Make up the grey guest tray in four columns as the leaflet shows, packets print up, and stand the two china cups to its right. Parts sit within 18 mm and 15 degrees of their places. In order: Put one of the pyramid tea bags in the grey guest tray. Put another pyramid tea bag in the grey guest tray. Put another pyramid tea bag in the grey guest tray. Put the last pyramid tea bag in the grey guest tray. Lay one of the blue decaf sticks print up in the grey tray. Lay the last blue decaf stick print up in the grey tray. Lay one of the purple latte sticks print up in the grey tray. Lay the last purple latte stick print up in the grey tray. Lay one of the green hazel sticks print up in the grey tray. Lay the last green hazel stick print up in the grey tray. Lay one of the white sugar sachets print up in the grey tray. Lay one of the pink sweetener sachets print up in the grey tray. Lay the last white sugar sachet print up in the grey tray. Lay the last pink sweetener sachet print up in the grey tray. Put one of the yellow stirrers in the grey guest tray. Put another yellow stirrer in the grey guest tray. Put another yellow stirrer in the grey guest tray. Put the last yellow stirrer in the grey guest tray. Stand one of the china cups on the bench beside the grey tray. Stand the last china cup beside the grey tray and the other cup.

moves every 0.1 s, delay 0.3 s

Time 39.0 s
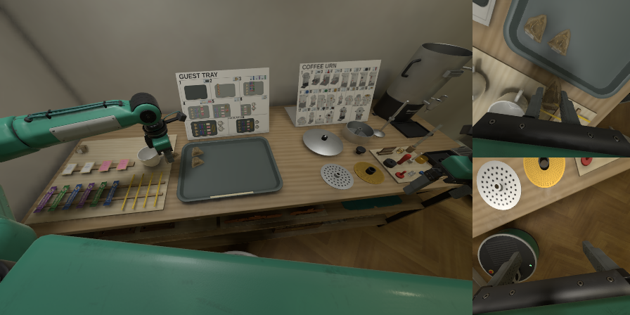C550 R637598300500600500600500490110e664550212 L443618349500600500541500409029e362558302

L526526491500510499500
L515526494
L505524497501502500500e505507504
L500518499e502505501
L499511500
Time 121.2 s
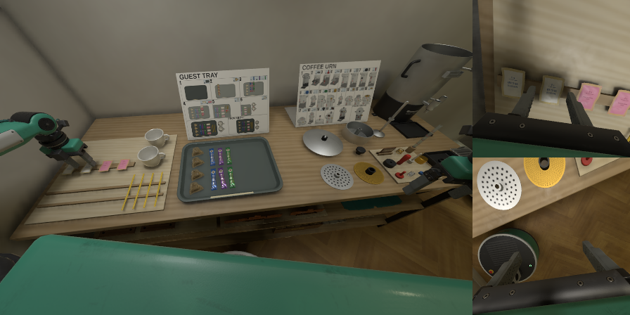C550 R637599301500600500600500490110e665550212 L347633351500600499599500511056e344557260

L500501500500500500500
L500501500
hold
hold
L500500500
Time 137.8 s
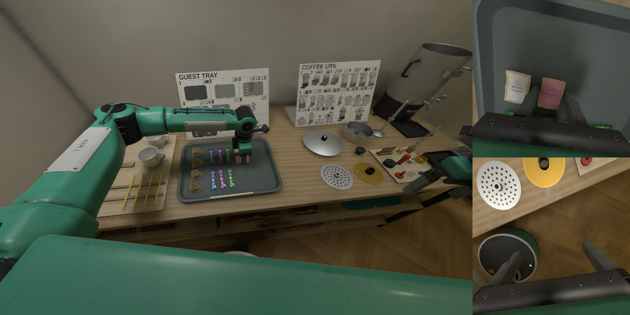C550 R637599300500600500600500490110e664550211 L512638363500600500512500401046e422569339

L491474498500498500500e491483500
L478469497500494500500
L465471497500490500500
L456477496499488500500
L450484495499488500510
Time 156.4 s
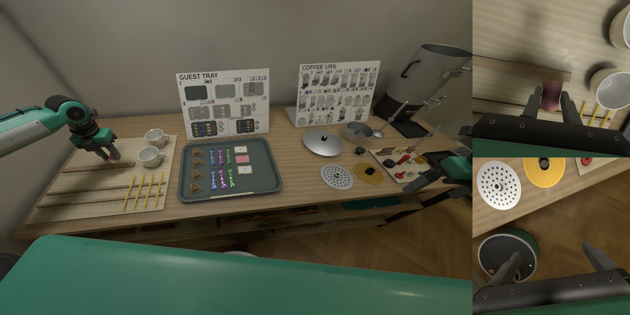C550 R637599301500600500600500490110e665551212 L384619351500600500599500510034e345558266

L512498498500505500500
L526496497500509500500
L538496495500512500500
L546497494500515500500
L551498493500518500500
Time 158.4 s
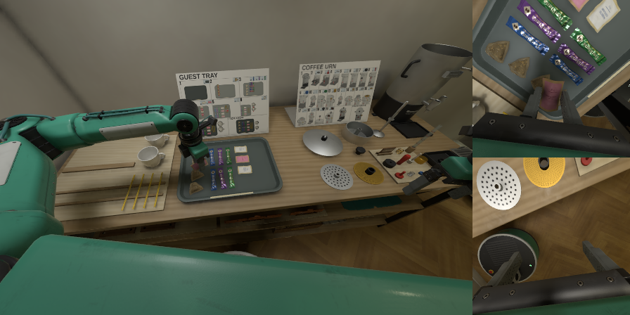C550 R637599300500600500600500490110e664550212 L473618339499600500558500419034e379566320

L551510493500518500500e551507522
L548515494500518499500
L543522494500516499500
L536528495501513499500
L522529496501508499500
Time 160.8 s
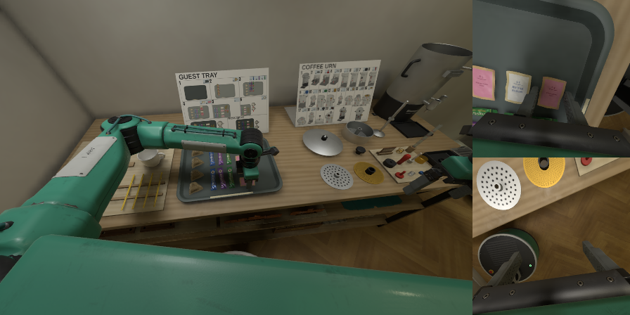C550 R637599300500600500600500490110e664551211 L516638334500600500512500401046e422578338

L498491499
L497483499
L490479498500496500500
L479480497500490500500e481487498
L471484496500486500500
L467488496500484500500
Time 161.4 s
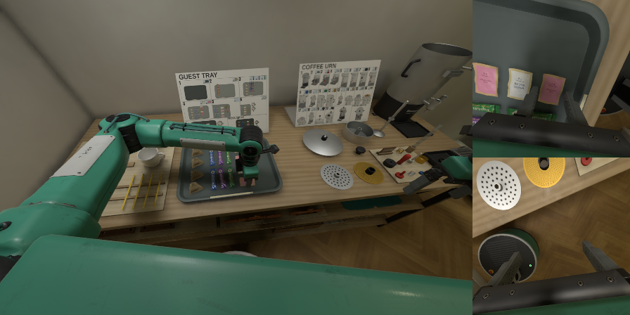C550 R637599300500600500600500490110e664550211 L515634333500600500512500401046e422576338

L466492496499483500480
L466493496500482500500
L466495496500483500500
L465496496500483500500
L465497496500482500500
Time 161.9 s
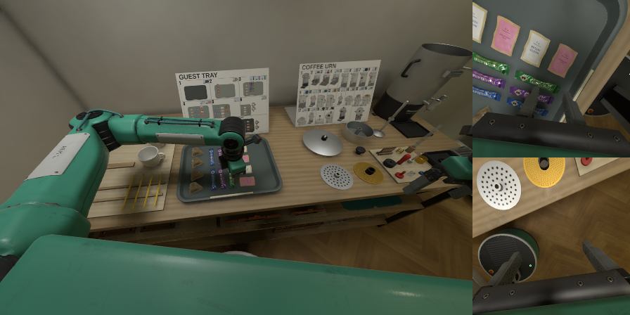C550 R637599300500600500600500490110e664550211 L500626332500600500537500407032e407572335

L466498496500482501500
L466499496500483501500
L466500495500483500500
L466500495500483500500e470495477
L466499496500483500500
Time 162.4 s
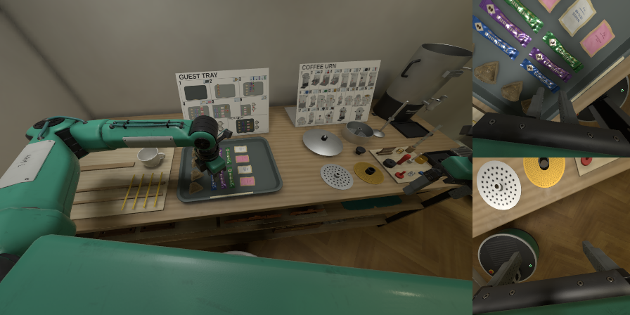C550 R637599300500600500600500490110e664551211 L482624331500600500566500425026e388571326

L466499496500483500500
L466500496499482500500
L465499496500482500500
L465500496500483500500
L466500496500483500500
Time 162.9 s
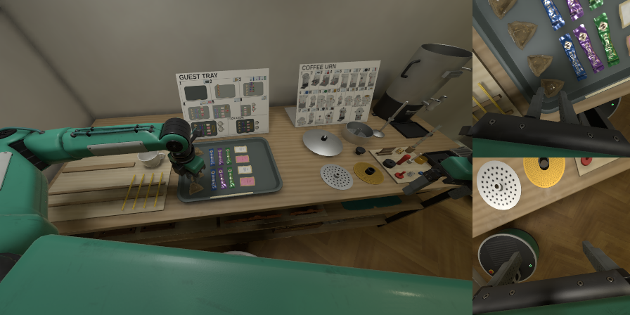C550 R637599300500600500600500490110e664550211 L463625329500600500587500450026e371570312

L466499496500482500500
L466499496500482500500
L466500496500483500500
L468500496500484501500
L473499496500487501500
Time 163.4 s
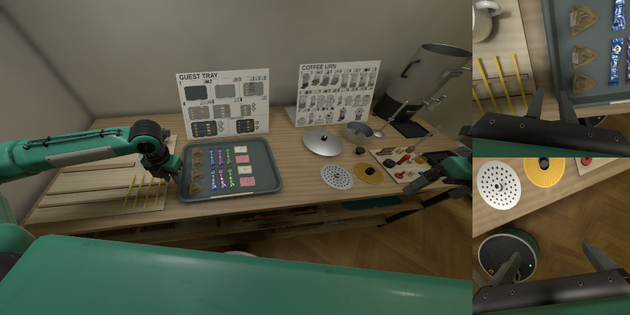C550 R637599300500600500600500490110e664551212 L444625327500600500598500483026e357567294

L482499497500491500500
L492500498
L498500499500499500500
hold
L500499500
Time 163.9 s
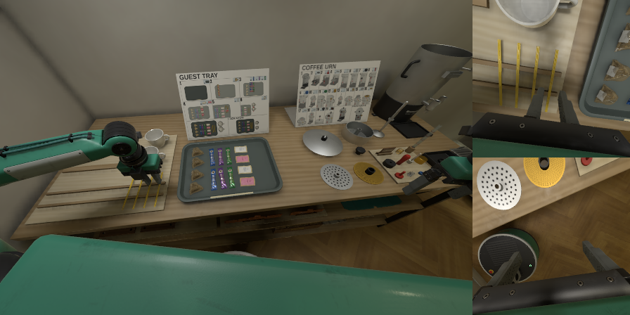C550 R637599301500600500600500490110e665551212 L429625326500600500600500509026e349563279

L500504501
L500513504
L500520505
L500521503
L500518500e502502504
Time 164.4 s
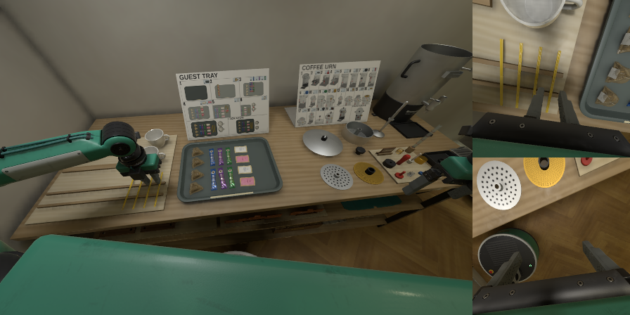C550 R637599301500600500600500490110e664551212 L429626326500600500599500510026e349563279

L499511499
L499506499500500500474
L500502499500500500500
hold
hold
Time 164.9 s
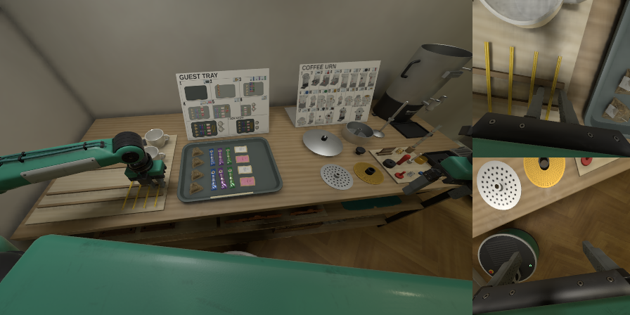C550 R637599301500600500600500490110e664551212 L429635328500600500599500510026e350565281

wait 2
L499499499
L499498499
L500493499
L500486499
L507481501
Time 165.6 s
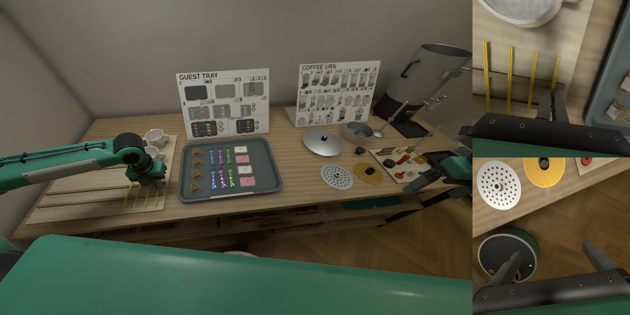C550 R637599301500600500600500490110e664551212 L429636328500600500599500510005e350565281

L518481505
L527484508
L532488509
L531491509
L526494507
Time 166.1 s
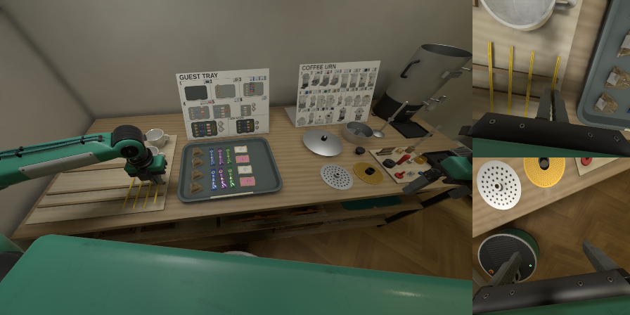C550 R637599301500600500600500490110e665551212 L433629329500600500599500510005e351565284

L517497504
L507499501
hold
hold
L510499503e507498511
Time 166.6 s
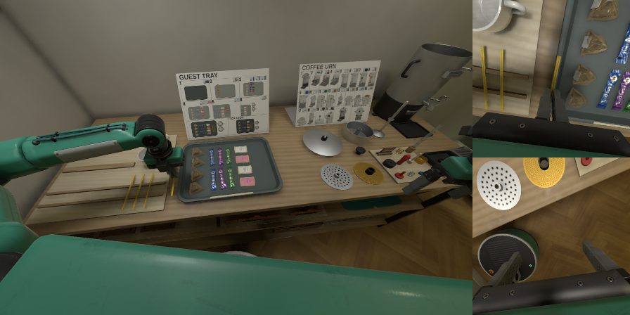C550 R637599300500600500600500490110e664551212 L447624333500600500599500510005e360568299

L523498506
L534497510
L541498512
L545498513
L547499513501499500500
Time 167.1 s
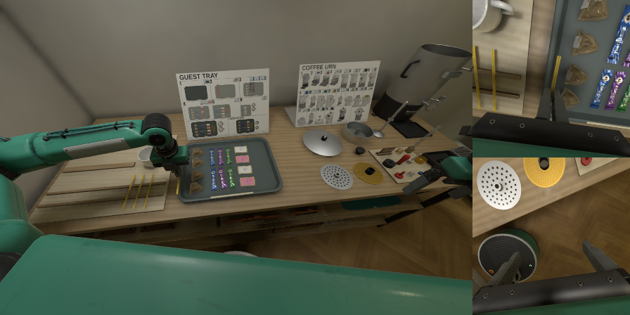C550 R637599301500600500600500490110e665551212 L453624334500600500599500510005e364568305

L548499514e545503534
L548499514
L548499514
L548500513
L548499514
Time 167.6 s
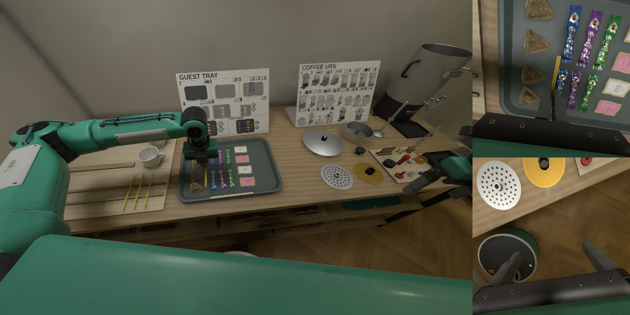C550 R637599300500600500600500490110e664550211 L478624341499600500599501511005e386572324

L548499514
L548501514e548498515
L548502514
L547504514501499499500
L546508514
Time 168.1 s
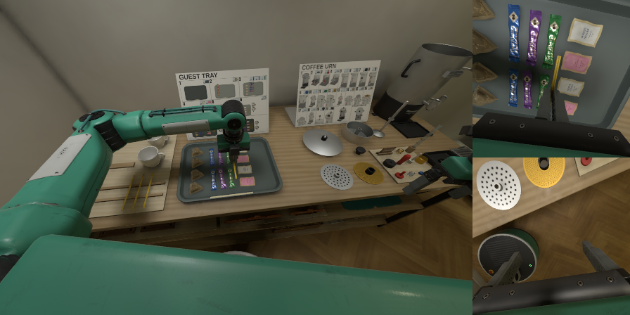C550 R637599300500600500600500490110e664550211 L505624349499600500599501511005e413573336

L543512513
L537516511
L523519507
L510520503
L502516501e504507498
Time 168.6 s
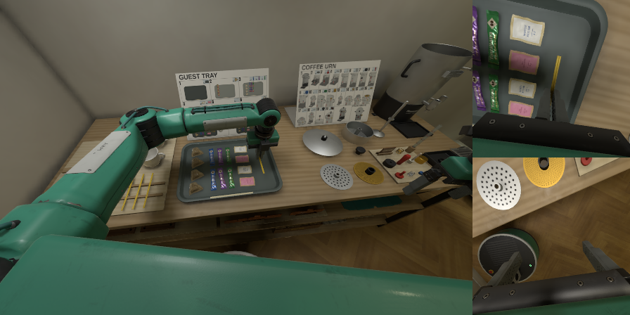C550 R637599300500600500600500490110e664550211 L531628357499600500599501512005e439575340

L500510500e502503499
L499504499e502501500
hold
hold
hold
